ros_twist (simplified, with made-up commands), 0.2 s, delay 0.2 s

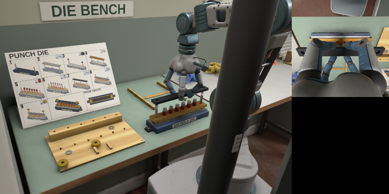R 409 -62 122, 0 0 -100, 59 81 0, 39, tips 0 -29 156, 30 0 157, 0 29 157, -29 0 157. Base. Camera -296 411 514, 81 -37 -44, -40 -92 4

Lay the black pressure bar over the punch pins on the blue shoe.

twist: {linear: {x: 0.000, y: 0.000, z: -0.024}, angular: {x: 0.00, y: 0.00, z: 0.00}}
gripper: {position: 0.025}
thumb: {thumb_x: 0.000, thumb_y: 0.000, thumb_z: 0.000}
index: {index_x: 0.000, index_y: 0.000, index_z: 0.000}
middle: {middle_x: 0.000, middle_y: 0.000, middle_z: 0.000}
ring: {ring_x: 0.000, ring_y: 0.000, ring_z: 0.000}
cmd_vel: {linear: {x: 0.000, y: 0.000}, angular: {z: 0.00}}
